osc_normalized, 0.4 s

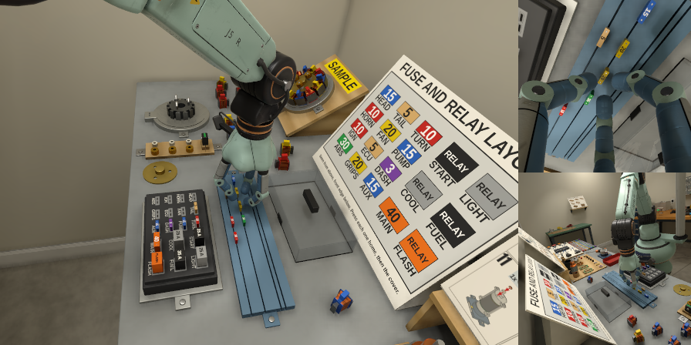R 463 263 52, -7 0 -100, 99 -9 -7, 18, tips 0 -17 146, 15 8 147, -14 8 146. Base. Camera 311 -172 520, 29 69 -66, 95 -31 9

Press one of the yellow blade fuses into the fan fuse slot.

[0.004, -0.004, -0.145, 0.000, 0.000, 0.000, 0.75, 0.000, 0.000, 0.000, 0.000, 0.000, 0.000, 0.000, 0.000, 0.000, 0.000, 0.000, 0.000]
